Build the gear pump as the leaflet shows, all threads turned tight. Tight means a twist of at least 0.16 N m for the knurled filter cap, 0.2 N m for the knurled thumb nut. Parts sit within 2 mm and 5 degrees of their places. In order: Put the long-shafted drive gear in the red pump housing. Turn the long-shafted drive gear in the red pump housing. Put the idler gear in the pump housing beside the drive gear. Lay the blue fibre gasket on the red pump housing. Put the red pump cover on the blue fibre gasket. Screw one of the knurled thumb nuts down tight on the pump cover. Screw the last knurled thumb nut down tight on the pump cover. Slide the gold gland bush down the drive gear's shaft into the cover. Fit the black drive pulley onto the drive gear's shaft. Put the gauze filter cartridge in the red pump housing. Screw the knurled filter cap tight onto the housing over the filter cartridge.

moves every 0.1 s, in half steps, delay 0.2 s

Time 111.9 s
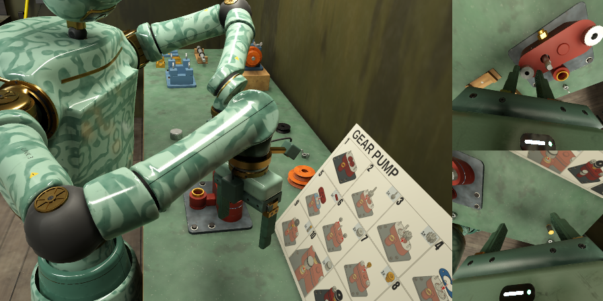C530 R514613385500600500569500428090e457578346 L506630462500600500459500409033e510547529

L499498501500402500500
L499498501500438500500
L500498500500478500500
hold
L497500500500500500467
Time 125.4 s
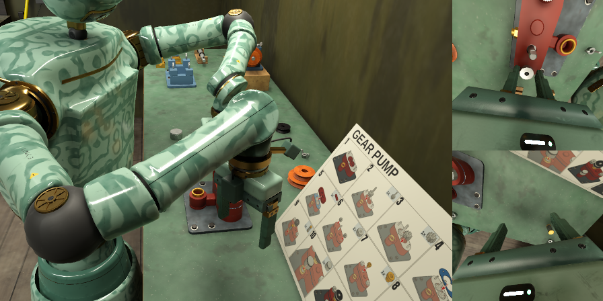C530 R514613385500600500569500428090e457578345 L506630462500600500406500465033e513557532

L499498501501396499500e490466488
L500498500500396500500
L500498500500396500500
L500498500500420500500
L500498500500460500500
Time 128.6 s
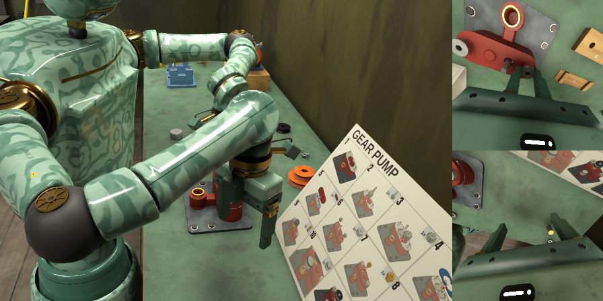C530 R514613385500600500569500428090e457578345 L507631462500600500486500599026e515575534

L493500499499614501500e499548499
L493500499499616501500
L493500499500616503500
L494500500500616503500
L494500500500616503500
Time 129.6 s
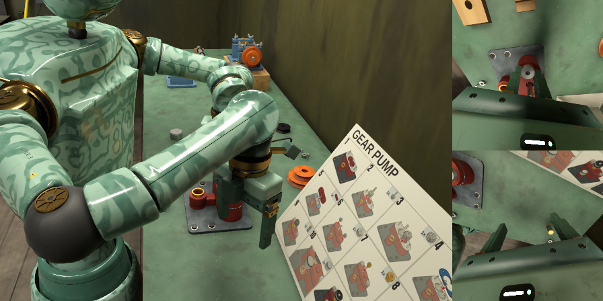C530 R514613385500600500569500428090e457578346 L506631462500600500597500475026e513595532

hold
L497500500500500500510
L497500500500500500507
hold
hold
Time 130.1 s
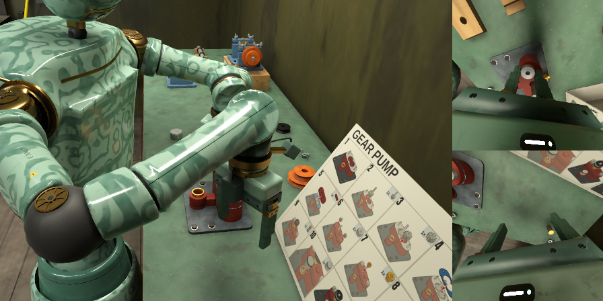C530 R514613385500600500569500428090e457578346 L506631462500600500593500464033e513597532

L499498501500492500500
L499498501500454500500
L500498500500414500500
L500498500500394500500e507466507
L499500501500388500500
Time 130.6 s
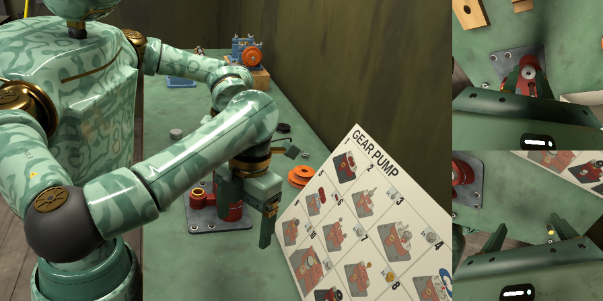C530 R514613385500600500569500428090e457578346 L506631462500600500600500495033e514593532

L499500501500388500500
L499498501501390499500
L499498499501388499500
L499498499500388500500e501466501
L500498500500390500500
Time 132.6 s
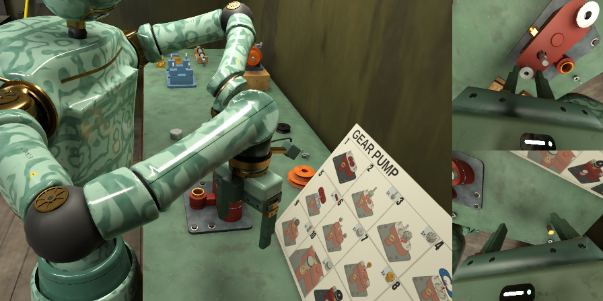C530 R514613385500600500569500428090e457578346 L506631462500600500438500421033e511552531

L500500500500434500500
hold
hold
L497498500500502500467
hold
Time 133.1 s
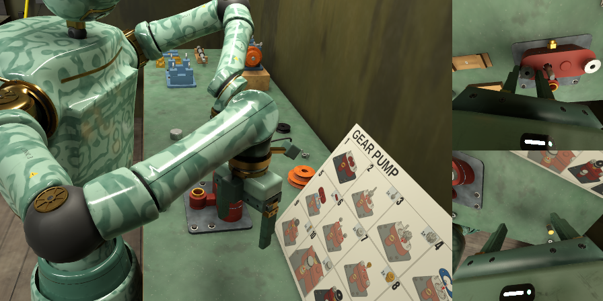C530 R514613385500600500569500428090e457578346 L506631462500600500483500401033e510546528

hold
hold
L499498499500508500500
L499498499500546500500
L499498499499586501500
L499498499499608501500
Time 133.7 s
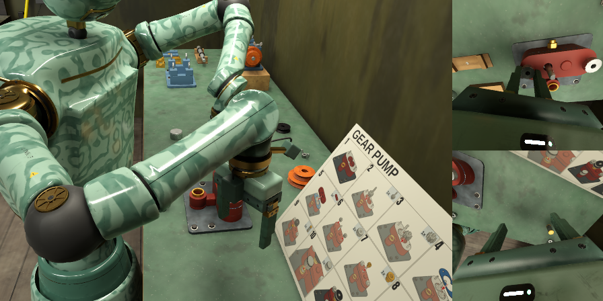C530 R514613385500600500569500428090e457578346 L506631462500600501477501403026e510548529

L497498497497612500500
L497498497497614500500
L497498497499614501500
L497498497499612501500
L496498496497612503500
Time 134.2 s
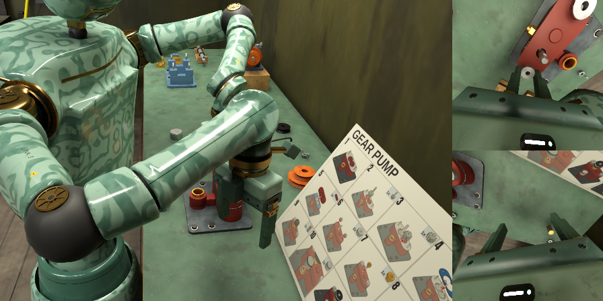C530 R514613385500600500569500428090e457578346 L506631463501600501407501464026e513558532

L496498496497614503500
L496500496499614501500
L496500496499612501500
L494500497499614501500
L494500497500614503500e504548504
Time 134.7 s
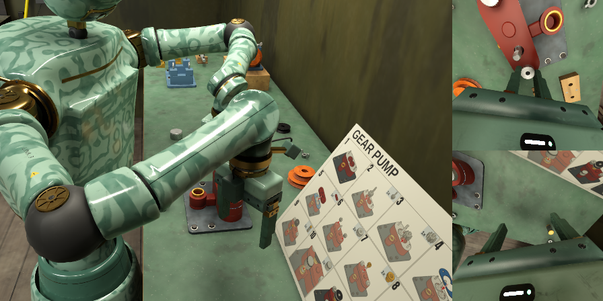C530 R514613385500600500569500428090e457578346 L507631463501600500415500552026e515566534

L494500497500614503500
L494500497499614504500
L493500499497614503500
L493500499499614501500
L493500499499614501500
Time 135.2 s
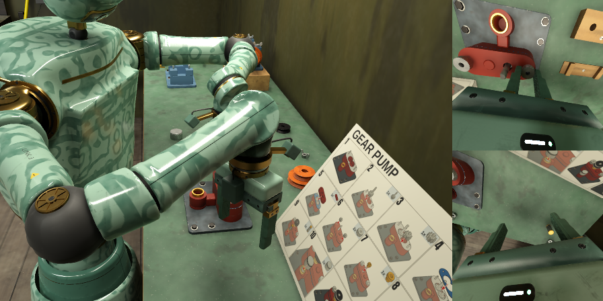C530 R514613385500600500569500428090e457578345 L507631462500600501510499599026e515579534

L493500499500612503500e496546496
L493500499500614503500
L494500500500612503500
L494500500499612501500
L496500499499614501500
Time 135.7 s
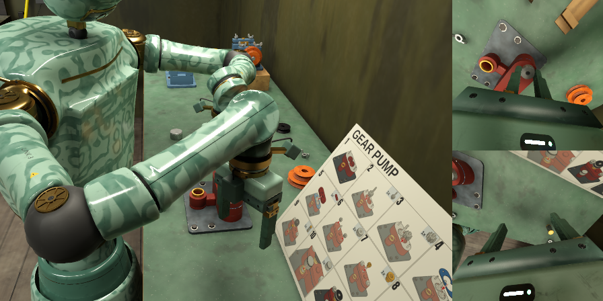C530 R514613385500600500569500428090e457578346 L507631462501600501590499543026e514589533

L496500499500608503500e491544489
L496500499500570503500
hold
L497500500500506500500
hold
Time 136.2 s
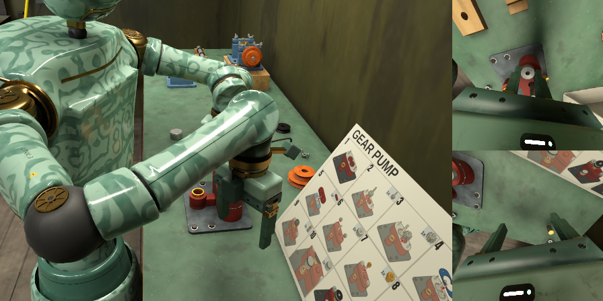C530 R514613385500600500569500428090e457578346 L506631462500600500594500465027e513597531

L497500500500502500510
L497500500500502500507
hold
hold
hold
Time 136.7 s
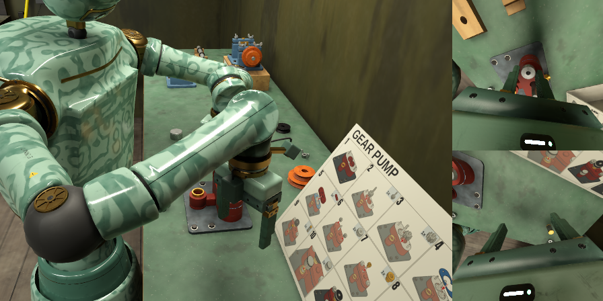C530 R514613385500600500569500428090e457578346 L506631462500600500593500464033e513597531

hold
L499488501
L500478503500498500500
L500468511500494500500
L499466524500486500514
L500476550500472500500
L503490576500458500500
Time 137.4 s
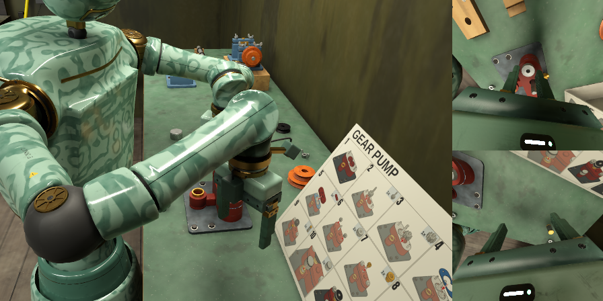C530 R514613385500600500569500428090e457578346 L506626464500600500594500467033e514591534

L503496596500448500500
L505498606500442500500
L504500607500440500500
L504500607501438501500
L504500607501440501500
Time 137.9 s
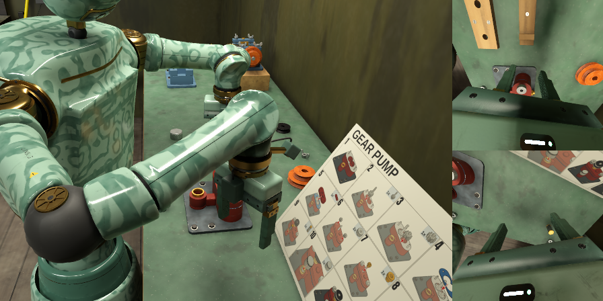C530 R514613385500600500569500428090e457578346 L508624486500600499600500510047e507586560

L505498609501440501500
L504498610503438500500
L502500609503440500500
L505500609500440500500
L505500609500440500500
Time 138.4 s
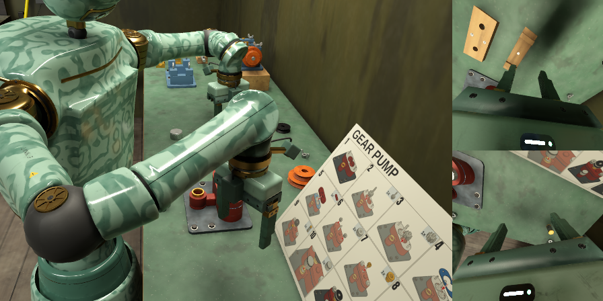C530 R514613385500600500569500428090e457578346 L509624515500600500579500561047e486581586

L505506609503438500500
L504514607503440500500
L505522606501440501500
L505530606500440500500
L505532600501444499500
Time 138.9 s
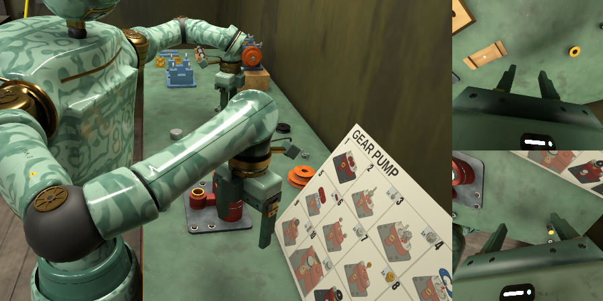C530 R514613385500600500569500428090e457578346 L511626541500600500539500592047e466577598

L503528590501452499500
L502522571501460499500
L502516551503472500500
L502510530503484500500
L500504514500492500500
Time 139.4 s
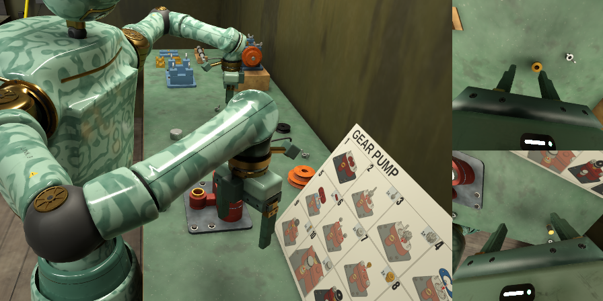C530 R514613385500600500569500428090e457578346 L512634567500600500490500599047e448571602

hold
hold
hold
hold
hold
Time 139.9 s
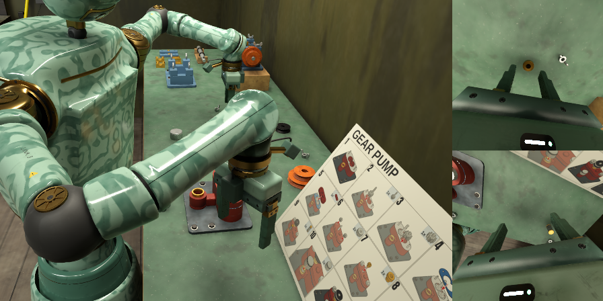C530 R514613385500600500569500428090e457578346 L512635570500600500485500599047e448571602

L501506501
L504516504
L503530506
L502540504
L499538501
L500530500
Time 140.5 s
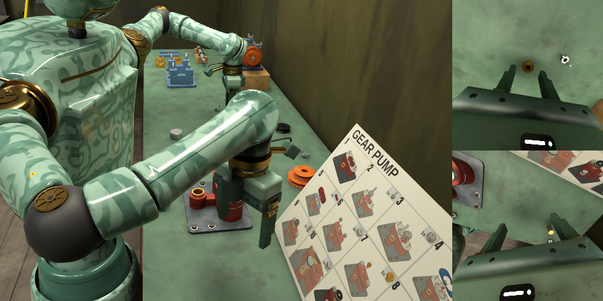C530 R514613385500600500569500428090e457578346 L513639571500600500485500599047e449571602

L500520500
L500510500
hold
hold
L499498499500500500460
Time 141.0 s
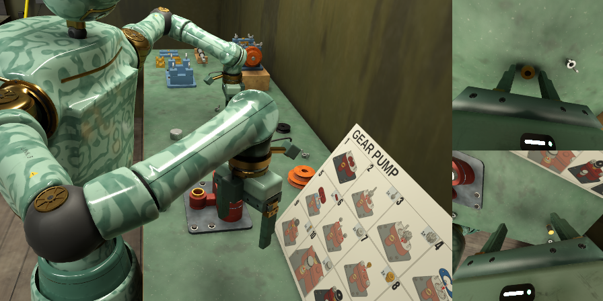C530 R514613385500600500569500428090e457578346 L513646571500600500485500599047e450572602

L499498499500500500460
L500500500500500500463
hold
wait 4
L499492499
L498482496500498500500
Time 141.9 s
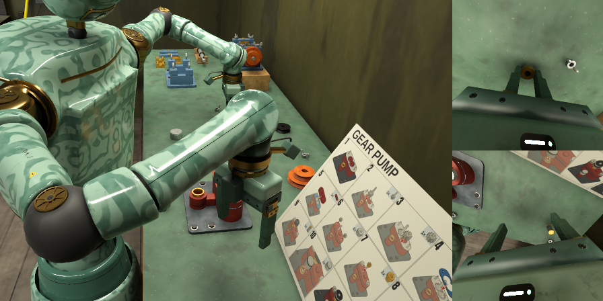C530 R514613385500600500569500428090e457578346 L513646571500600500485500599027e450572602

L498460485500496500500
L499440466500492500500
L498428438500484500500
L497424415500478500500
L495424403500476500500
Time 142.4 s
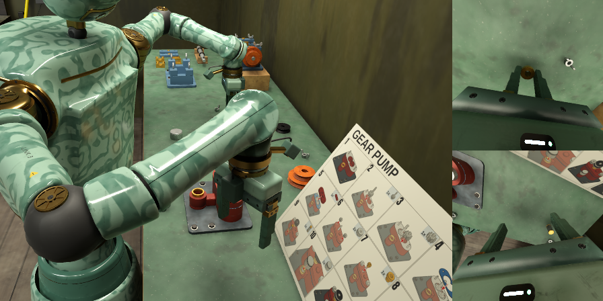C530 R514613385500600500569500428090e457577346 L513636565500600500480500598027e451572602

L496426395500474500500
L496440393501474501500
L496458393501474501500e603522457
L496476393499474501500
L496488395499472499500
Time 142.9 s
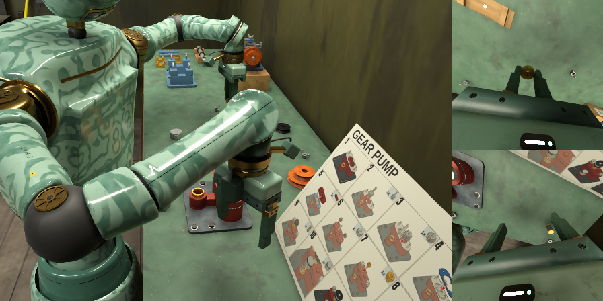C530 R514613385500600500569500428090e457577346 L512619542501600501460500592027e467577598

L495498394500472500500
L495500394500472500500
L495500394497472500500
L495498394497472500500
L495498394499474499500
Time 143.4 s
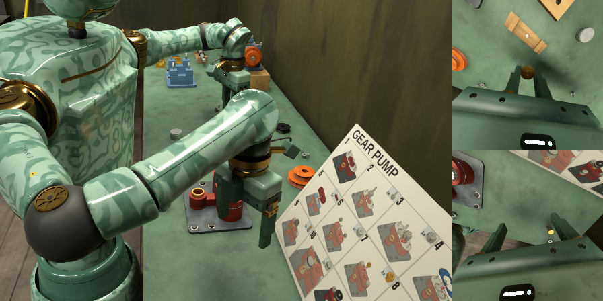C530 R514613385500600500569500428090e457578346 L511616511500600501437499578027e496578577

L498500394499474499500
L496500393497472500500
L495500394497472500500
L496498395499472499500
L496498395499472499500e526490399
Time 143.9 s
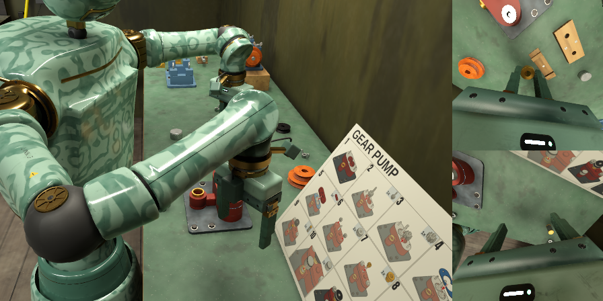C530 R514613385500600500569500428090e457578346 L510616485500600501421499562027e509574556

L497500401497474500500
L497500412497478500500
L498504432499484499500
L498508452499488499500
L500508470497492500500
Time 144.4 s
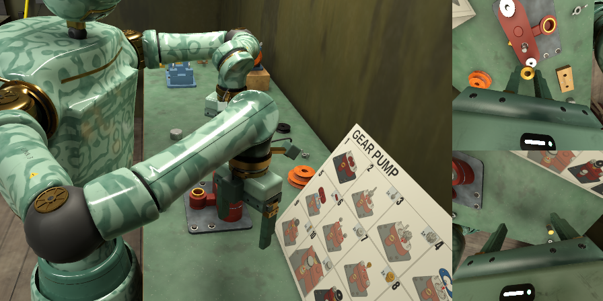C530 R514613385500600500569500428090e457578346 L508616457500600501409500541027e515570527

L501508487
hold
hold
L497498500500498500500
hold
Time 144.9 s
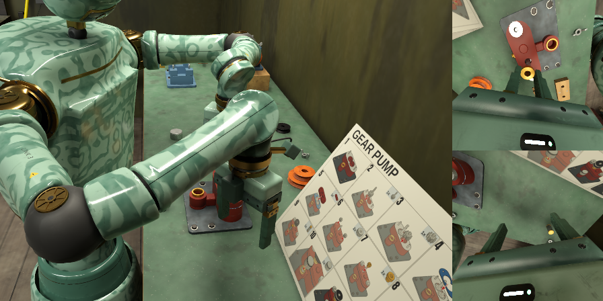C530 R514613385500600500569500428090e457578346 L508618452500600500407500536027e516571524

L500498500500500500500
hold
hold
hold
L497500503
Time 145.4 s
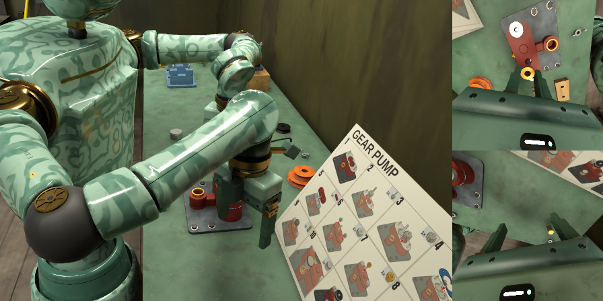C530 R514613385500600500569500428090e457578346 L508618451500600500407500536027e516571524

L499502504
L499506504
L499512501
L499520499
L499526499
L499528501
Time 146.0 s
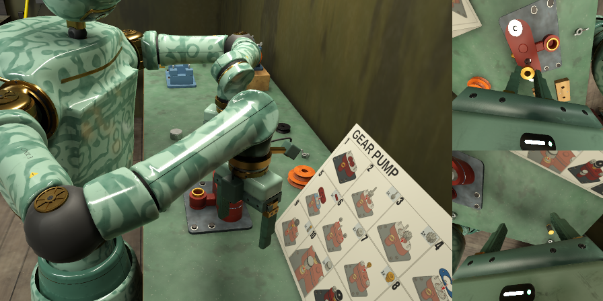C530 R514613385500600500569500428090e457578346 L508621452500600500407500536027e516573524

L499530501
L499530501
L500530500e500530500
L499528501e499530499
L499524501
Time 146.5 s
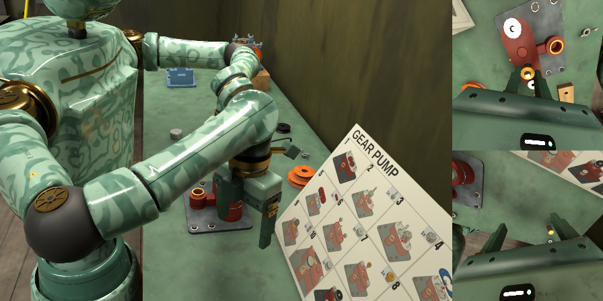C530 R514613385500600500569500428090e457578346 L508629452500600500407500536027e516579524

L500516500
L500508500
L500502500
hold
hold
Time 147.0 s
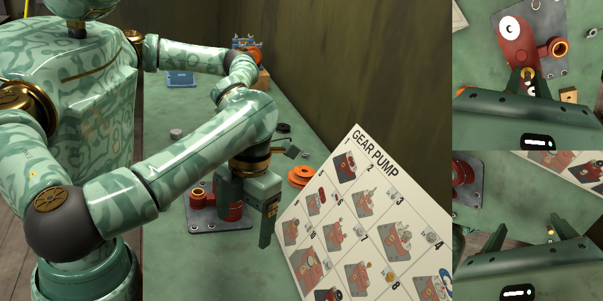C530 R514613385500600500569500428090e457578346 L508633452500600500407500536027e515583524

L500502500500500500510
L500502500500500500509
hold
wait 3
L499490501
L499478501
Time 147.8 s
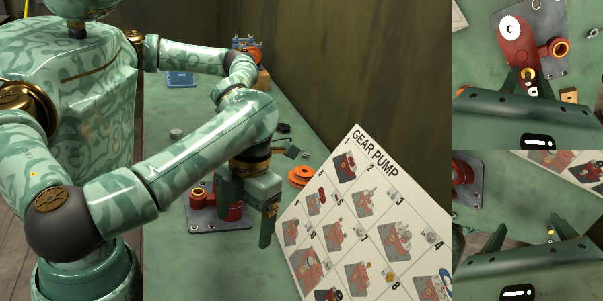C530 R514613385500600500569500428090e457578346 L508633452500600500407500536036e515583524

L500456503
L502440507500500500536
L511438524500498500500
L520450543500496500500
L531472567500496500500
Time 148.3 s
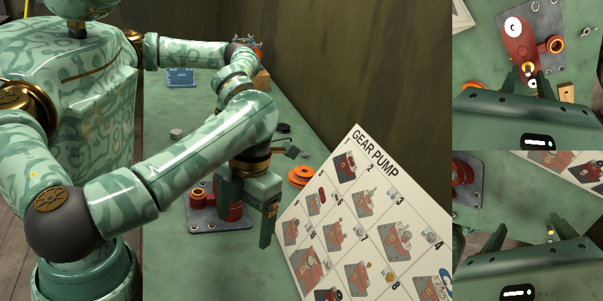C530 R514613385500600500569500428090e457578346 L509623453500600500407500536065e516574527

L541488585501494501500e490504584
L546496595501492501500
L546500597500492500500
L546500597500494500500
L546500597501494499500
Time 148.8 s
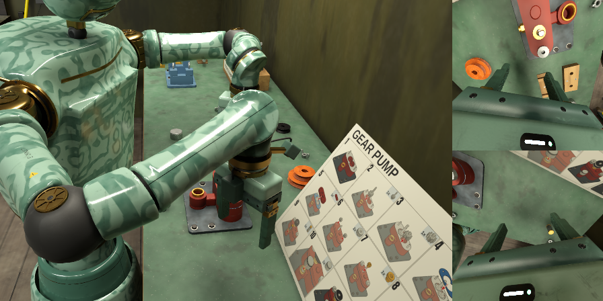C530 R514613385500600500569500428090e457578346 L519618473500600500405500531072e512573548

L546500595503492500500
L547502596501492501500
L547510596500492500500
L546518597501492499500
L546526597501494499500e465528549
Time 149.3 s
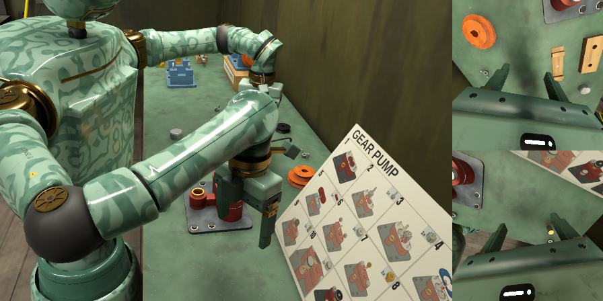C530 R514613385500600500569500428090e457578346 L532618499499600500403500524072e503576567

L546532597500494500500
L547536596500492500500
L546536595501492499500
L546536595501492499500
L546534595501494499500
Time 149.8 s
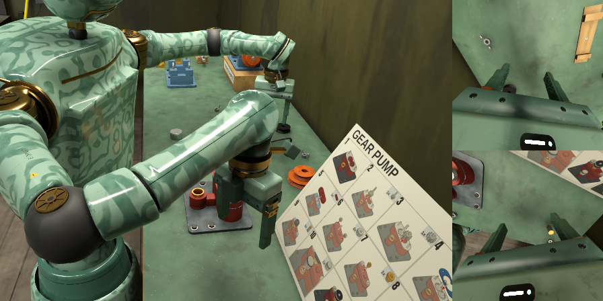C530 R514613385500600500569500428090e457578345 L543625522499600499402500518072e496581577

L544532590501494499500
L540530581501494499500
L530522561501494499500
L523516543
L514508524500498497500
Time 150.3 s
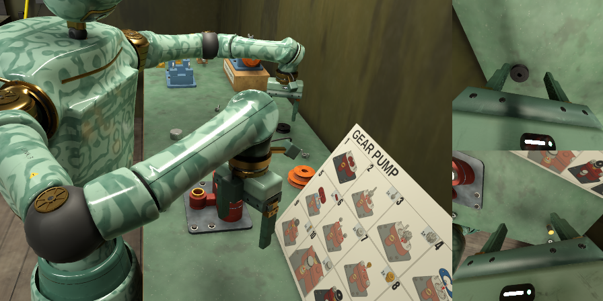C530 R514613385500600500569500428090e457578345 L555635547499600500401499513072e491585581

L506504511
hold
hold
hold
hold
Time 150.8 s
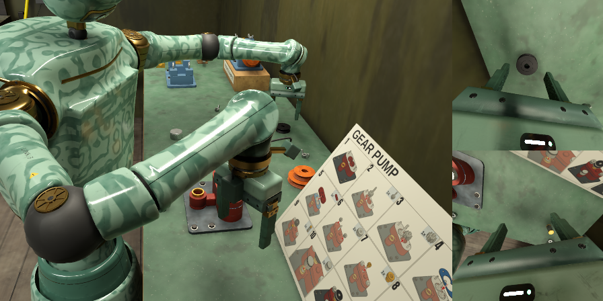C530 R514613385500600500569500428090e457578345 L559637553500600500401500511072e491586581

hold
L501506501
L502514504
L502528504
L500538503
L499538501
L499530499
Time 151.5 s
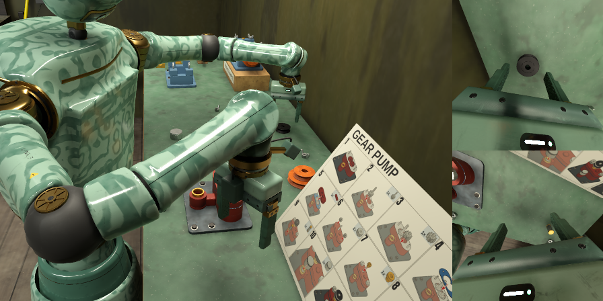C530 R514613385500600500569500428090e457578346 L559642554500600500401500511072e491589581

L499518499500500500500
L499508499
L499502501
hold
hold
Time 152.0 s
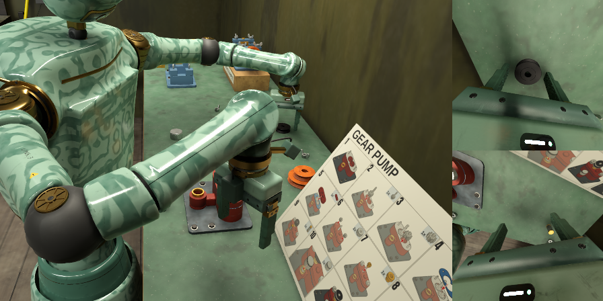C530 R514613385500600500569500428090e457578345 L559648554500600500401500511072e491590581

L500498500500500500460
L500500500500500500460
L499500499500500500460
L499500499500500500490
L499500499500500500490
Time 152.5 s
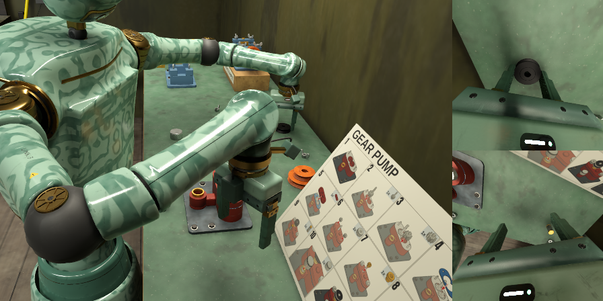C530 R514613385500600500569500428090e457578346 L559648554500600500401500511050e491590581

L500500500500500500490
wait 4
L497492500
L496480496
L491456483500496500500
L482436464500490500500
L470422439500484500500
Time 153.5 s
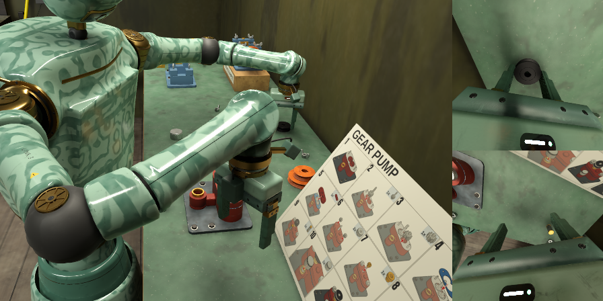C530 R514613385500600500569500428090e457578345 L558643552500600500400500510050e491589581

L459418418500478500500
L452418405499476501500
L450426401499474501500
L450444401500474503500
L451464400500474503500
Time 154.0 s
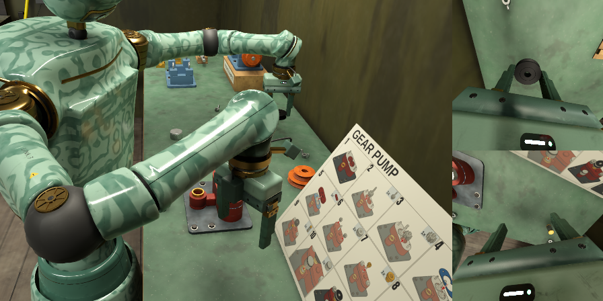C530 R514613385500600500569500428090e457578346 L548623531501600500400501490050e494580579

L450480398500474500500
L448492397500474500500
L448498397499474501500
L450498398499474501500
L450498401500476500500
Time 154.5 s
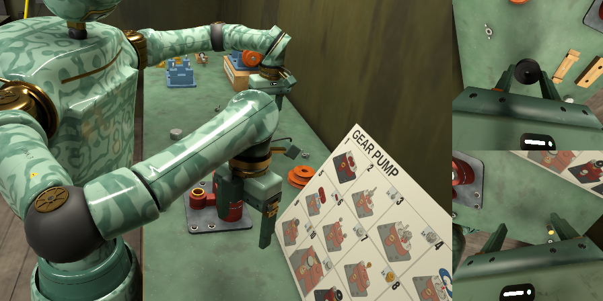C530 R514613385500600500569500428090e457578346 L535618505500600501406500467050e502575569

L450498401499476499500
L450498401497474500500
L451500400499474501500
L451500400500474500500
L453498401499474499500
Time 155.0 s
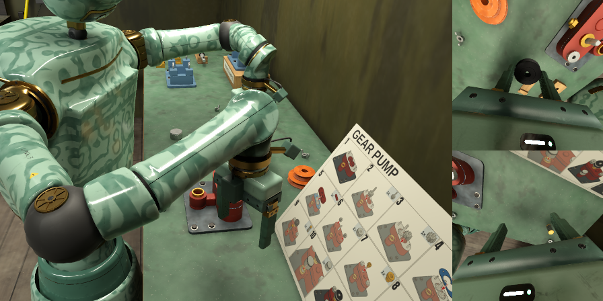C530 R514613385500600500569500428090e457578346 L522618479500600501416500446050e511569550

L453498407497476500500
L457498414497478500500e509486418
L468502432500484500500e505494433
L476506450500488500500e503500450
L485510472497492500500
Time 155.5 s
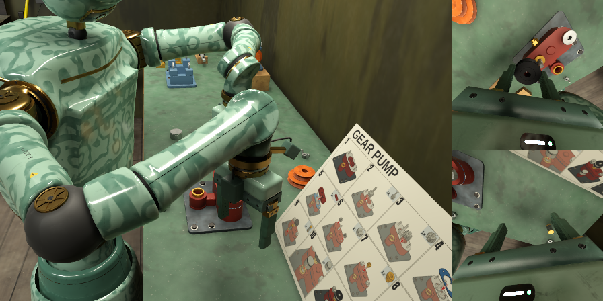C530 R514613385500600500569500428090e457577346 L510618455500600501429501430050e515563528

L493508488
hold
L499500499500500500500
hold
hold
